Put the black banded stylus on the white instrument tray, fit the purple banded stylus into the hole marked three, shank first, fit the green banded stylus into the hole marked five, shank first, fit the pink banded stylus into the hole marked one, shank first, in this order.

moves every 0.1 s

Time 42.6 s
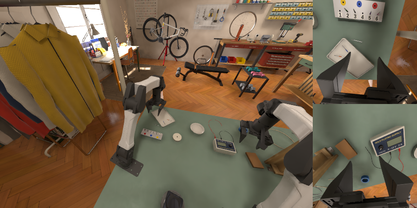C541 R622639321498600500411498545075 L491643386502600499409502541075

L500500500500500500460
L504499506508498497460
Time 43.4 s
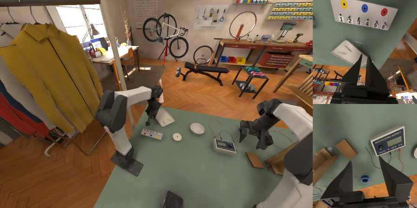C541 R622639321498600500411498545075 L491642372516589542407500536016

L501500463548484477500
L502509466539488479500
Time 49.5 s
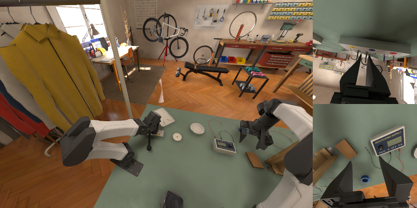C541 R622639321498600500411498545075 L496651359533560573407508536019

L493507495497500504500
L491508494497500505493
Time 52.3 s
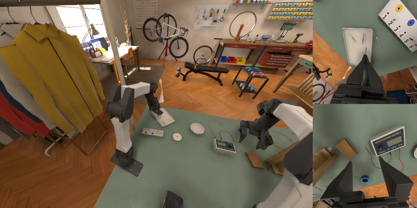C541 R622639321498600500411498545075 L500642386533593518412537470002

L514524529455476485500
L511525524463481488500
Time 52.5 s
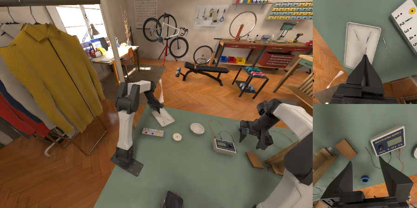C541 R622639321498600500411498545075 L502647394538593504419535453002

L508523519472485491500
L506520510480490493500
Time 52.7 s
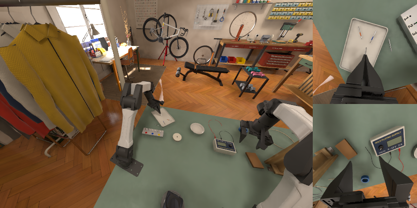C541 R622639321498600500411498545075 L503652398542591494424531443002

L504517502
L503511497
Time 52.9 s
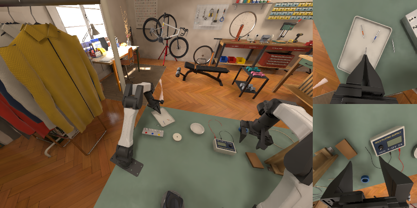C541 R622639321498600500411498545075 L503655399544589490426529439002

L503505497493497498500
L502504497
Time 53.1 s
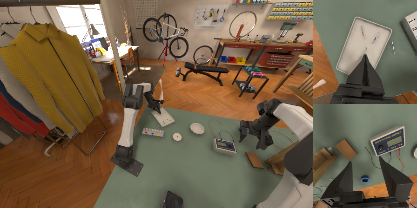C541 R622639321498600500411498545075 L504655399545589489427529438002

hold
L500505498
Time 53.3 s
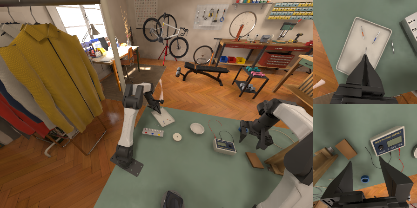C541 R622639321498600500411498545075 L504655399545589489427529438002

L496509500497500502500
L491514502498502504500
L490519509501502504500
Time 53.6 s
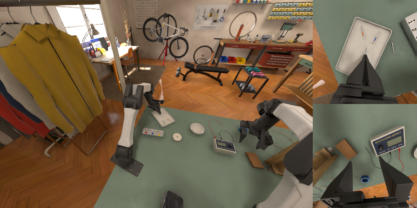C541 R622639321498600500411498545075 L503656399545589489427528437002

L490524514502502504500
L490529510501502504500
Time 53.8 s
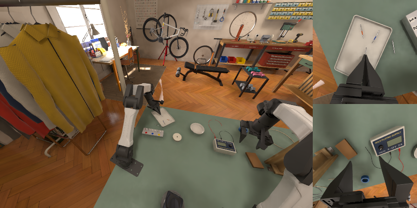C541 R622639321498600500411498545075 L503658399543589488426527438002

L491532504499502504500
L493529500498501503500
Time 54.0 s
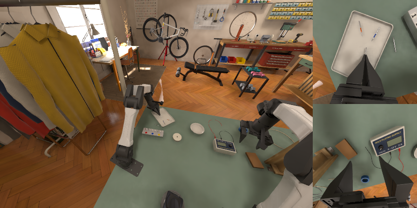C541 R622639321498600500411498545075 L502661400542590487426526438002

L494525498
hold
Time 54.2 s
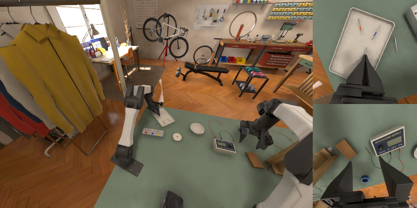C541 R622639321498600500411498545075 L502663400542590487426526438002

hold
hold
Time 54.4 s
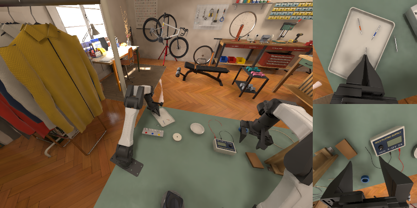C541 R622639321498600500411498545075 L502663400542590487426526438002

L497511499499501502510
L498504500500501501500
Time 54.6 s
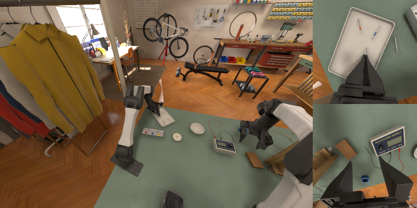C541 R622639321498600500411498545075 L502663400542590487426526438012

L496491500500501502500
L495479499501502502504
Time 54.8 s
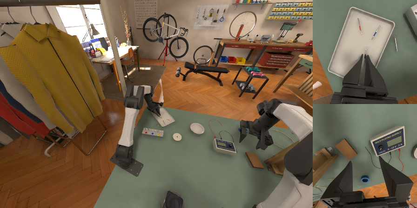C541 R622639321498600500411498545075 L502663400542590486426526438012

L494469497503505503500
L494463493505510505500
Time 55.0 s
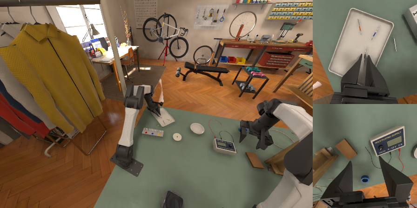C541 R622639321498600500411498545075 L501661399542590486425525438016

L487463482508517508500
L478465472513524512500
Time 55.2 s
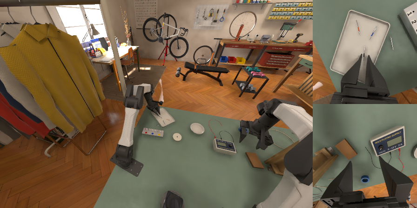C541 R622639321498600500411498545075 L501658399539591485422524442016

L472469465520531514500
L468476460525537517500
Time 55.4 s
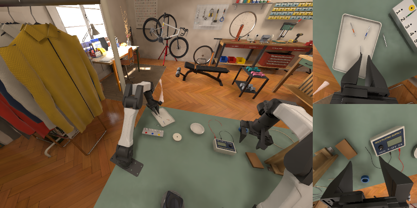C541 R622639321498600500411498545075 L498653395534593488416524452016

L463485452526541519500
L462492450527543520500
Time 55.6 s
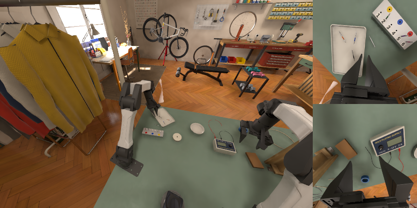C541 R622639321498600500411498545075 L495650389528596490409522464016

L463496449526541519500
L466496450524538518500
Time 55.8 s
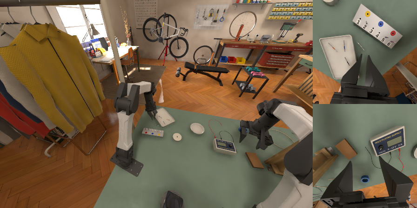C541 R622639321498600500411498545075 L490649377516599497402516489016

L472497459521532514500
L479498468517525510500
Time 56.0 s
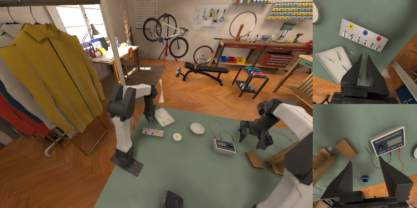C541 R622639321498600500411498545075 L486648368509600503401509506016

L486500483513517507500
L492501495509511504500
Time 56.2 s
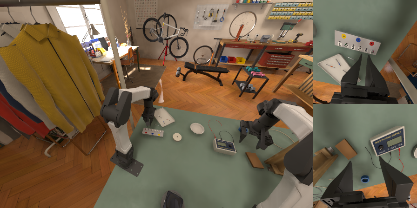C541 R622639321498600500411498545075 L483648363506600507401505516016

hold
L498501505
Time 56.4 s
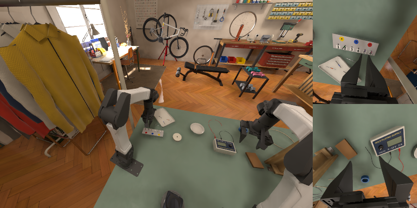C541 R622639321498600500411498545075 L482648362505599509402503519016

hold
hold
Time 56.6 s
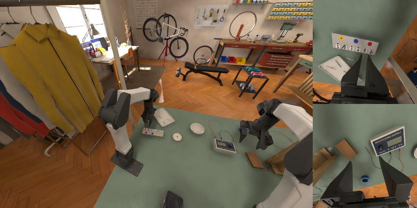C541 R622639321498600500411498545075 L482648363505599510402503520016

L502512505503500500500
L505523506502498499500
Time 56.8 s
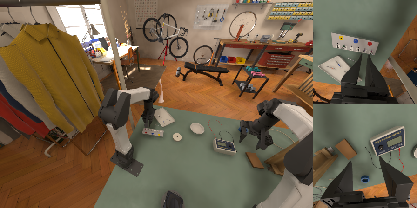C541 R622639321498600500411498545075 L482648363505599510402503520016

L504532503500497499500
L502535499498497500500
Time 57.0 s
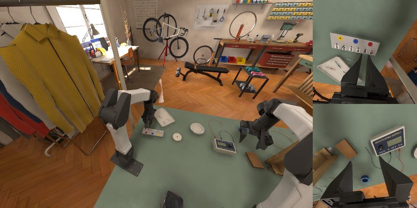C541 R622639321498600500411498545075 L483651363506599511402503520016

L500531497498498501500
L500523497498498501500
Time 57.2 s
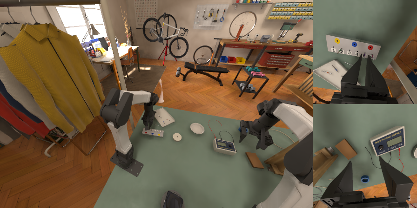C541 R622639321498600500411498545075 L482656362505600508402503519016

hold
L502509502500499500491
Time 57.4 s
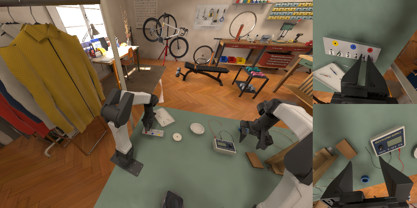C541 R622639321498600500411498545075 L482658361504600508402503519016

L502504502501500500500
L501499502
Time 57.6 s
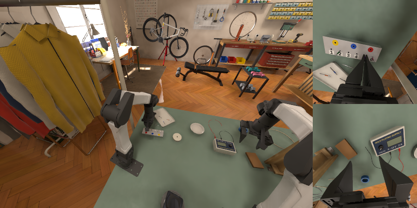C541 R622639321498600500411498545075 L482658362505600509402503519004

L501498501501500500500
L501498501501500500495
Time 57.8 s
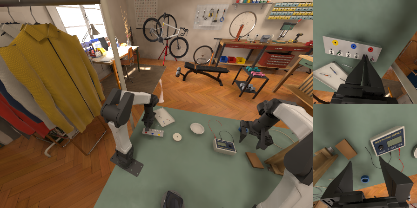C541 R622639321498600500411498545075 L482658362505600509402503519004

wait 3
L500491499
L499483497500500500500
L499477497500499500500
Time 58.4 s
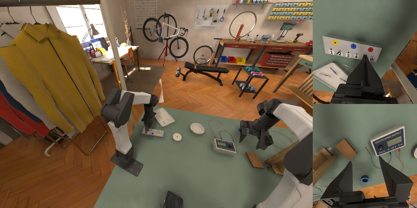C541 R622639321498600500411498545075 L482657362504600508402503519002

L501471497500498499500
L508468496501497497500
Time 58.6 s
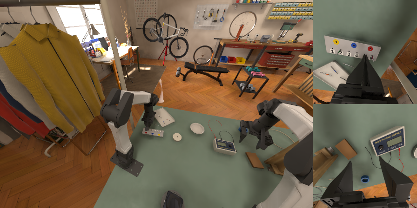C541 R622639321498600500411498545075 L482655362504600508402503519002

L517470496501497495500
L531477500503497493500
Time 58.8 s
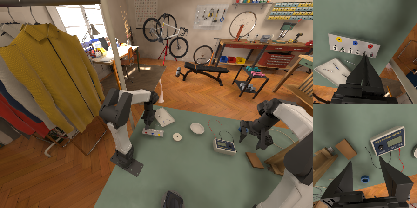C541 R622639321498600500411498545075 L483652362505599509402503518003

L541486503504499492500
L540498498503500493500
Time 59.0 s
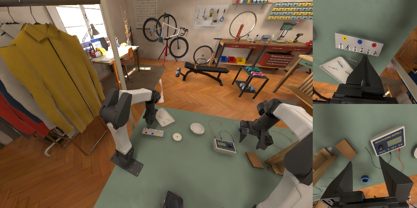C541 R622639321498600500411498545075 L488649362507599511402505518002

L533509492500501495500
L524515492
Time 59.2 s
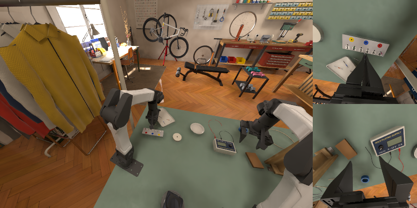C541 R622639321498600500411498545075 L492649361510599512402507520002

L516517493498500498500
L509517494497499499500
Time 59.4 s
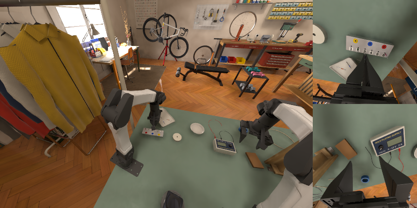C541 R622639321498600500411498545075 L495650360511599512403508521002

L506514495
hold
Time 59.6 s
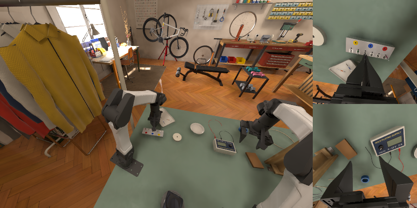C541 R622639321498600500411498545075 L495652359511599511402508521002

hold
hold
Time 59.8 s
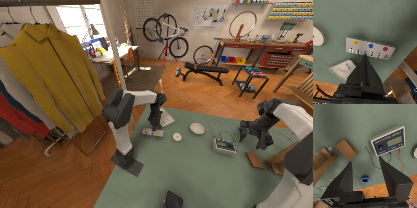C541 R622639321498600500411498545075 L495652359511599511402508520002

hold
L500507498498503501500
L497507498498506503500
L496508498497507503500
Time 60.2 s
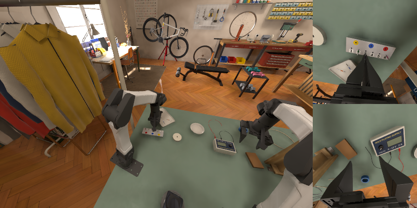C541 R622639321498600500411498545075 L495652359511599511403508521002

L496509497497506503500
L497510497496505503500
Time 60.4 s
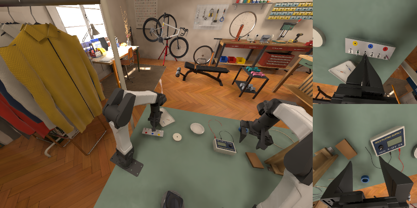C541 R622639321498600500411498545075 L495653359510599510403507523002

L497510497496503503500
L496510496495503504500
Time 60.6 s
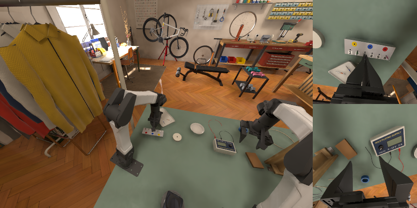C541 R622639321498600500411498545075 L495654359509599509403507524002

L496508494495502504500
L494508491493501505500
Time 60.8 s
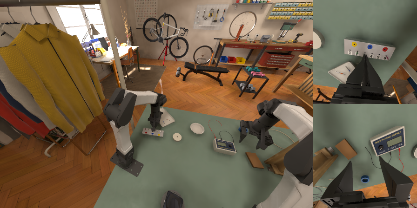C541 R622639321498600500411498545075 L494654359509599509403507524002

L493508488492500505500
L492507487492500506500
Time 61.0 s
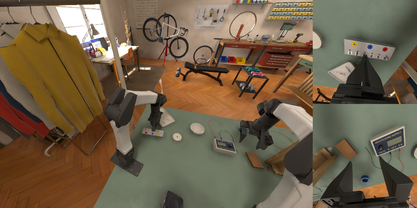C541 R622639321498600500411498545075 L494654359509599508403506524002

L490507485491500506500
L489507484491500507500
hold
